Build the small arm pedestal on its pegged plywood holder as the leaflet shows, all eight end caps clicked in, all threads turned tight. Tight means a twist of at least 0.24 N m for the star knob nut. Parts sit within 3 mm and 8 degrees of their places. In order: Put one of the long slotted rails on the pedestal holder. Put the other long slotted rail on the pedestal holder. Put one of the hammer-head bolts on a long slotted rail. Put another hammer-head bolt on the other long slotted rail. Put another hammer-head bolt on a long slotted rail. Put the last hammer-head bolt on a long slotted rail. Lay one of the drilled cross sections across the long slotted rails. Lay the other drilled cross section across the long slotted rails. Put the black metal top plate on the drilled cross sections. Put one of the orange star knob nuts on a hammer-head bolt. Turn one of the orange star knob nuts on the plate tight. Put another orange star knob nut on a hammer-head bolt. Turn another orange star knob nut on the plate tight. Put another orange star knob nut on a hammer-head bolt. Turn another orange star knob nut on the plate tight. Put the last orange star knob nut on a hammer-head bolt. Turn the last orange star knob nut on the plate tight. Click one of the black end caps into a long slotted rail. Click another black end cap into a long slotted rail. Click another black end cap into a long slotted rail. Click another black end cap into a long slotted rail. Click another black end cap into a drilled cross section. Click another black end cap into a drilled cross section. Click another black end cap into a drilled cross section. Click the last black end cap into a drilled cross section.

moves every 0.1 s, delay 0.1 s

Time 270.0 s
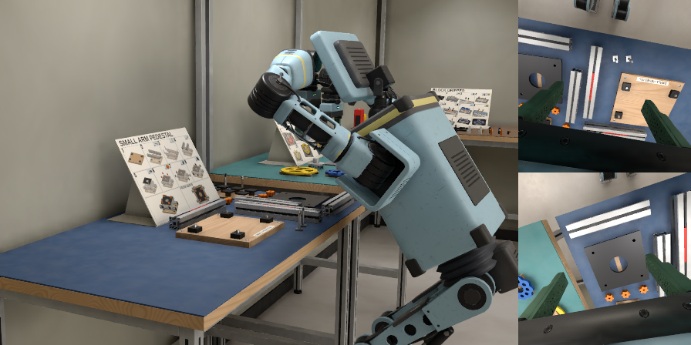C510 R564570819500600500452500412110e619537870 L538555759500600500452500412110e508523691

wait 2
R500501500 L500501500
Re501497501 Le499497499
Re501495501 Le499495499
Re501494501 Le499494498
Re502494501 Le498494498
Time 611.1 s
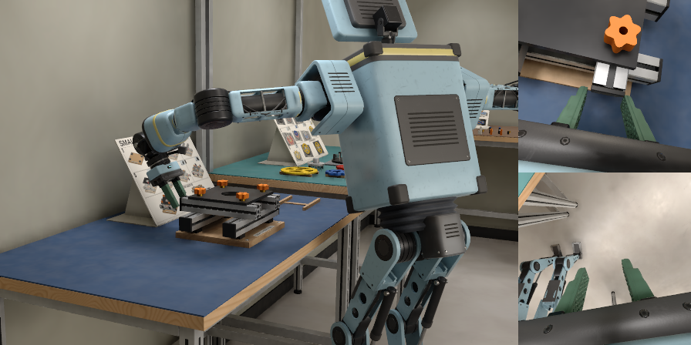C510 R666580859501600500582500558048e732530821 L444607727548585477458500409048e470532691

L500500500500500500460
L500500501500500500460
L500500500500500500490
L500500500500500500490
L500500500500500500490
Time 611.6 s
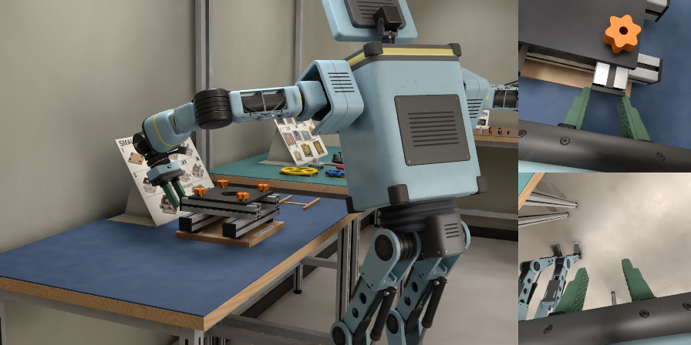C510 R666580859501600500582500558048e732530821 L444607728548585477458500409039e470533691

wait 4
L498500501500500501500
L497500501500500502500
L501500500
L505500498
L505501497
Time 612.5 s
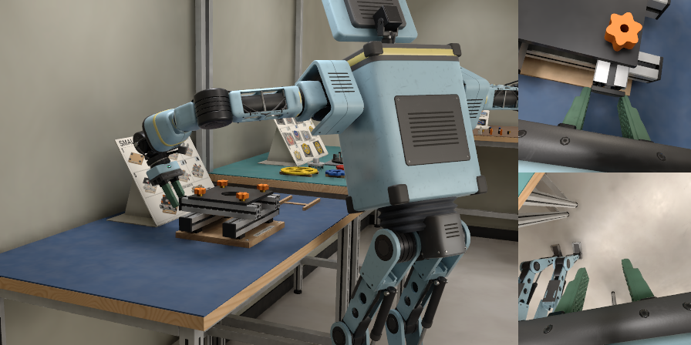C510 R666580859501600500582500558048e732530821 L444607728546586477458499409039e470532691

L505502497
L509503496500500499500
L513505494
L514505494
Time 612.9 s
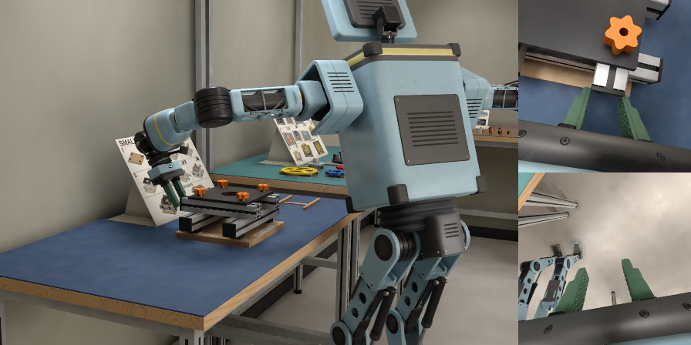C510 R665580860501600500582500558048e732530821 L444607727545586479458500409039e471530689

L512505495
L508503497
L503502499
L499500501
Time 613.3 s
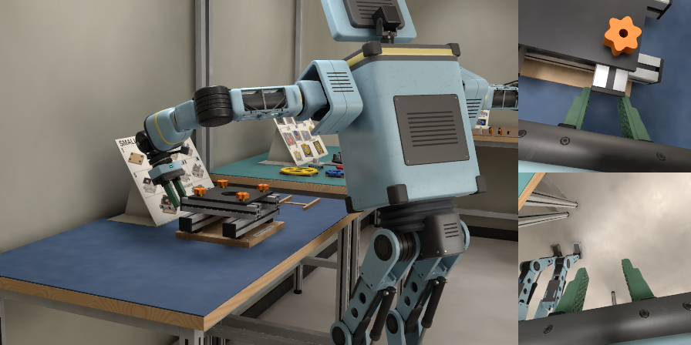C510 R665580860501600500582500558048e732530821 L444607727545587478458500409039e471531690

L497499502
L496499501
hold
hold
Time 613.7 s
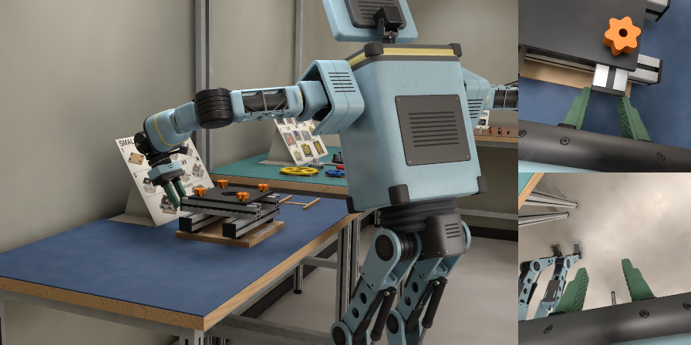C510 R666580859501600500582500558048e732530821 L444607727547585478458500409039e470532691

L495498502
L494498503
hold
hold
L497499501
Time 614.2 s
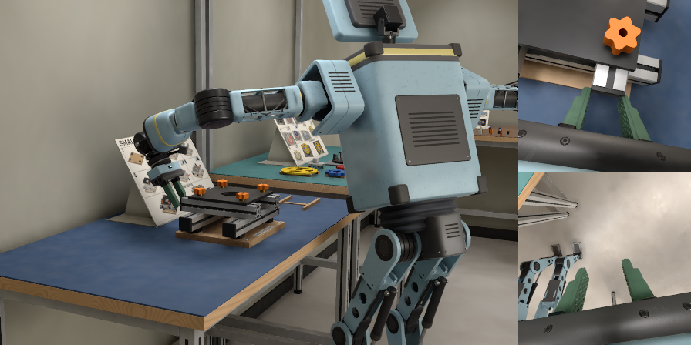C510 R666580859500600500582500558048e732530821 L444607727547585477458499409039e470532691

L499500500500500500510
L500501500500500500509
hold
hold
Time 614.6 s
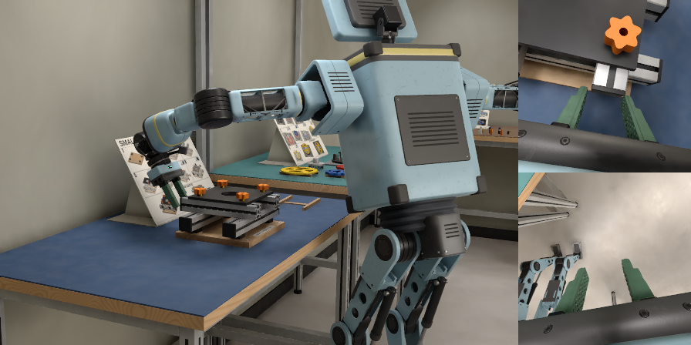C510 R666580859501600500582500558048e732530821 L444608728547585477458500409048e470532691

L500498500
L496493501
L493487504499502500500
L493486507499511499500
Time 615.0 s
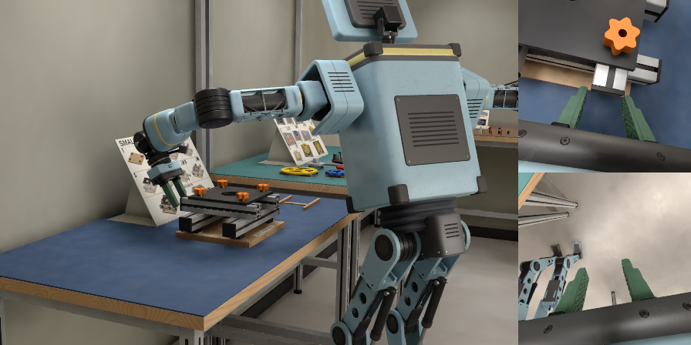C510 R666580859501600500582500558048e732530821 L443605728547585477457499410048e470532691

L493488512500523499500
L495491520501535501500
L497493529503543503500
L500496538507546505500
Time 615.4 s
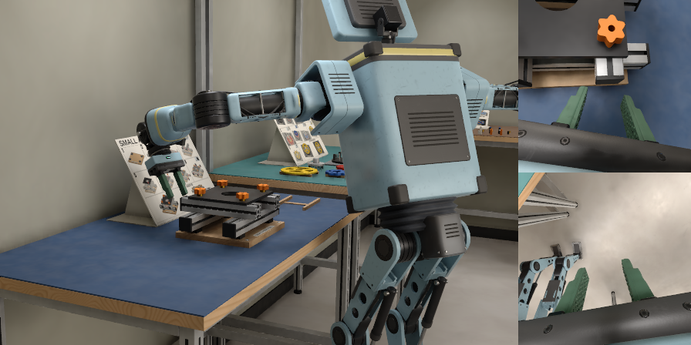C510 R666580859501600500582500558048e732530821 L441600735534586461425500434048e468535698

L503499547511548505500e496500513
L508501554513548503500
L512502561512547501500
L515504562508544499500
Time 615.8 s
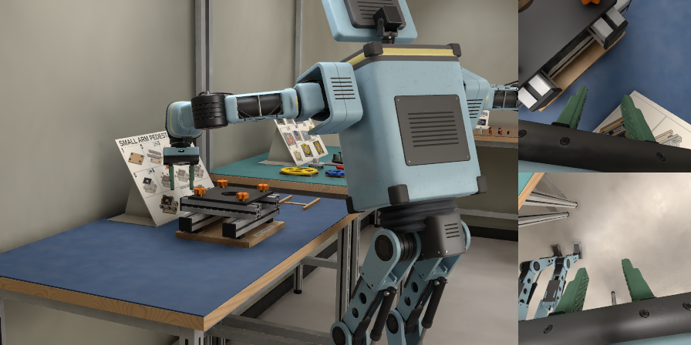C510 R666580859501600500582500558048e732531821 L443600756499593464400500501048e466537705

L516505562505542499500
L517504561500540501500
L519504560496538503500
L519505560493537507500e503509555
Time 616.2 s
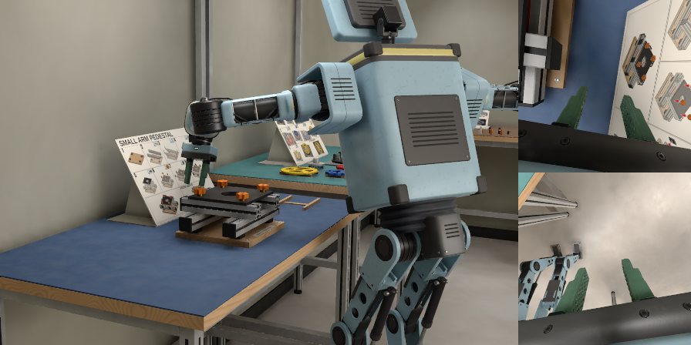C510 R666580859501600500582500558048e732531821 L450602784479594474421499561048e465543724

L518505559492536511500
L518504560492536515500
L519505561492536518500
L520505562495536520500
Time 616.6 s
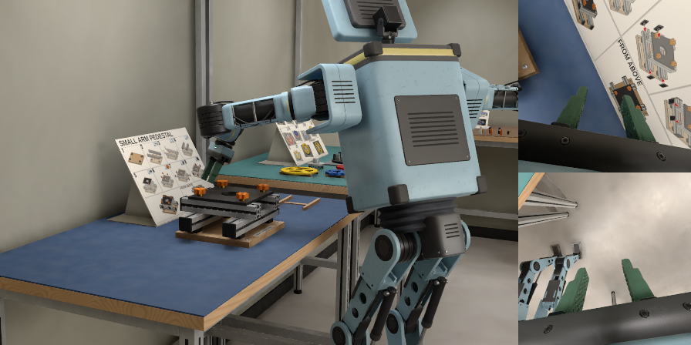C510 R666580859501600500582500558048e732531821 L458604810450585482465499594048e470546749

L520505563498536520500
L522506563500536519500
L523507564503535517500e518502530
L524509563504531512500e518502528
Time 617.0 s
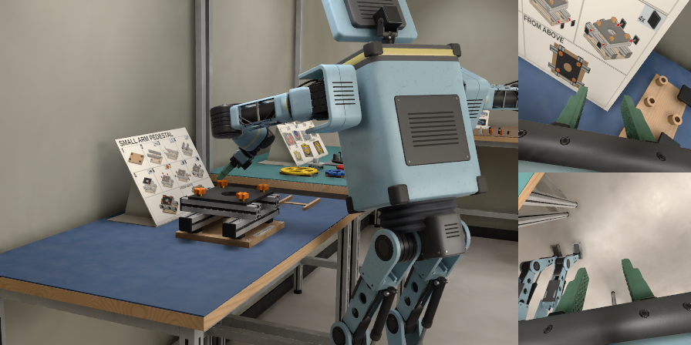C510 R666580859501600500582500558048e732530821 L468606839426566514519500598048e479548765

L524511560503526507500
L521514551502516503500
L515511539502507501500
L508507521
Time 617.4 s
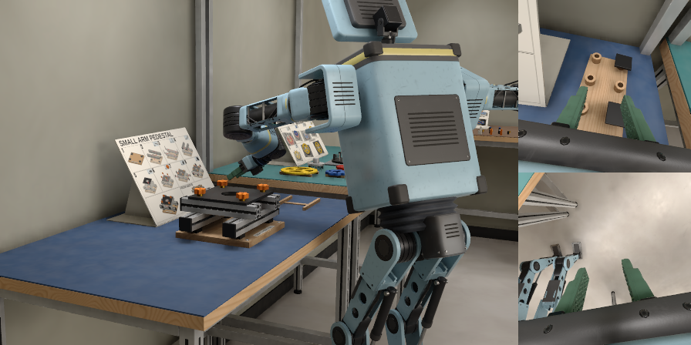C510 R666580859501600500582500558048e732530821 L478611863428557540549501587048e489551777

hold
hold
L499501499500500499500
L500501500
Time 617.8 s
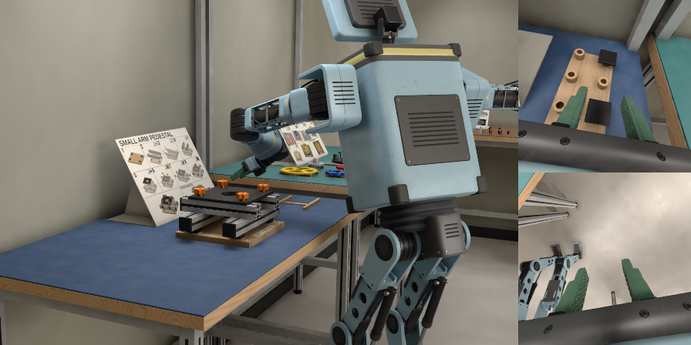C510 R666580859501600500582500558048e732530821 L479612866429557541550500586048e490552778

L500502500
L500511499
L500521499
L500522499
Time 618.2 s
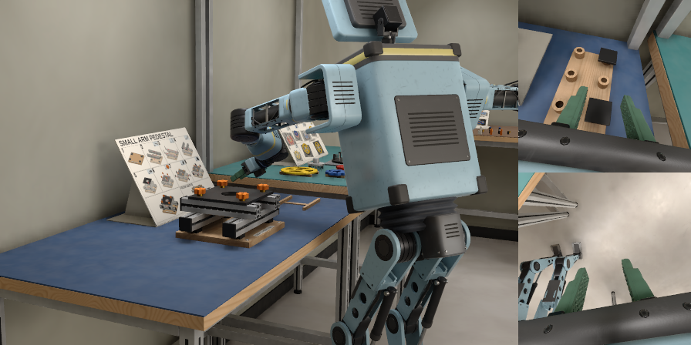C510 R666580859501600500582500558048e732530821 L479615866429558541550500586048e491555778

L500516500
L500508500
hold
L500500500
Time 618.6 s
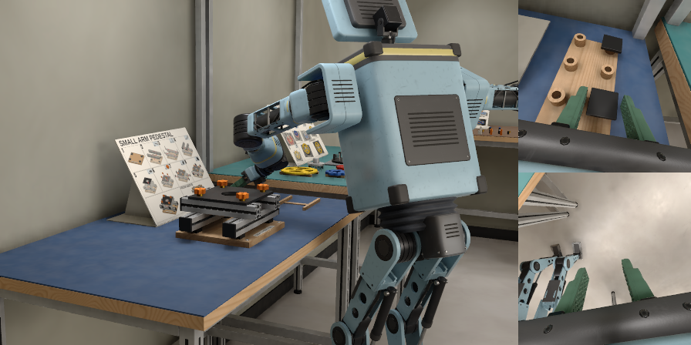C510 R666580859501600500582500558048e732530821 L479621866429557541550500587048e493557779

L500500500500500500460
L500500500500500500460
L500500500500500500460
L500500500500500500490
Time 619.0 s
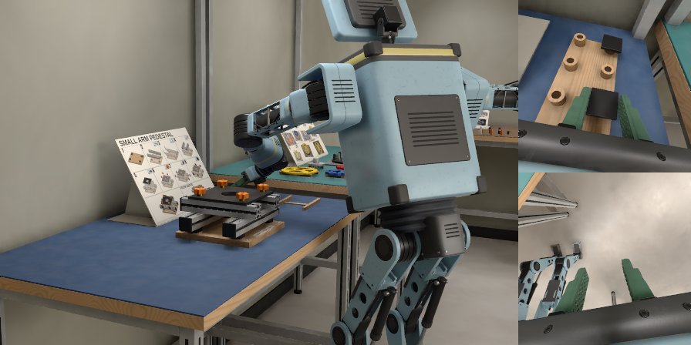C510 R666580859501600500582500558048e732530821 L479621866429557541550500586039e493557779

L500500500500500500490
L500500500500500500490
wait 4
L500496500
L500491500
L499486500
L500485499500499500500
L501486497498493496500
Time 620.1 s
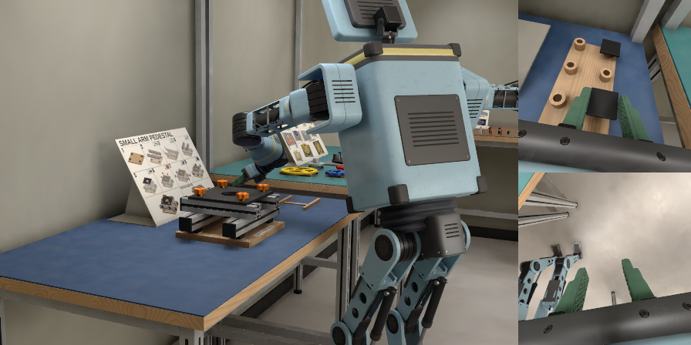C510 R666580859501600500582500558048e732530821 L479616866429557541550500587039e491554778

L503488494496485492500
L506487490495477488500
L510485486495470484500e515490517
L516481483497467481500
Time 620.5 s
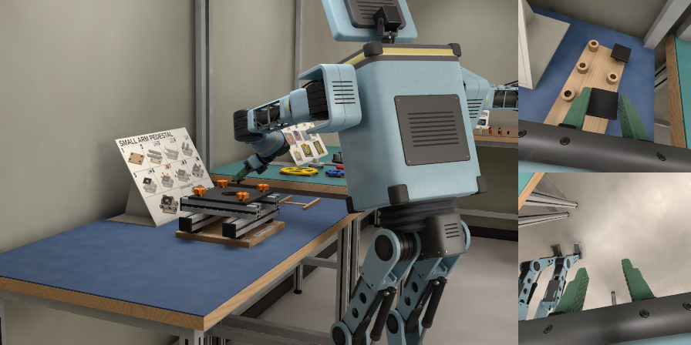C510 R666580859501600500582500558048e732530821 L481611863431570518525499597039e495551784

L521477483499465479500
L525475483502465479500
L528473484504465480500
L531472486507465481500e495492499
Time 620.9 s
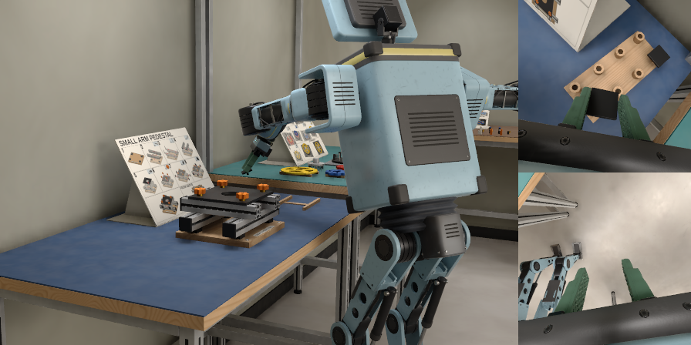C510 R666580859501600500582500558048e732530821 L491600855455588488473499596039e498548787

L533470488510464482500e487485494
L533470491512465483500e481479488
L532471493514465484500e477477484
L529475494514468487500e479487482
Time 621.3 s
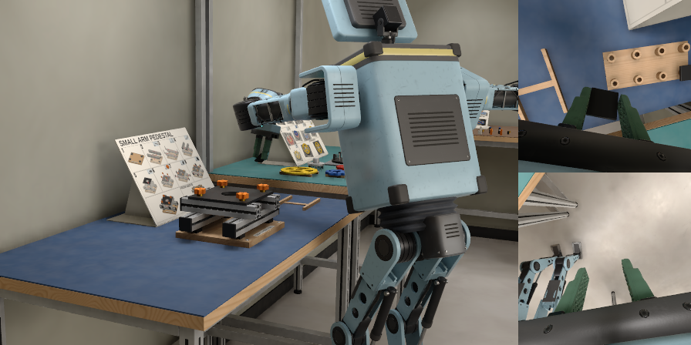C510 R666580859501600500582500558048e732530821 L505587851486598489428498569039e490540782

L525480495513472490500e484499483
L521483497511478493500
L517488497508484495500
L509494498505491497500
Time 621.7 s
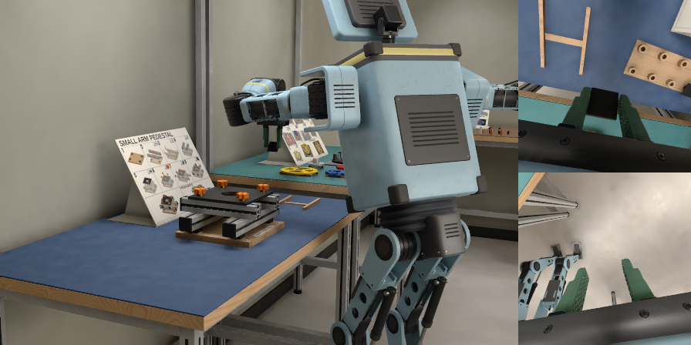C510 R666580859501600500582500558048e732530821 L516579849501600505407499537039e485540777

L503498499
hold
hold
B500500502
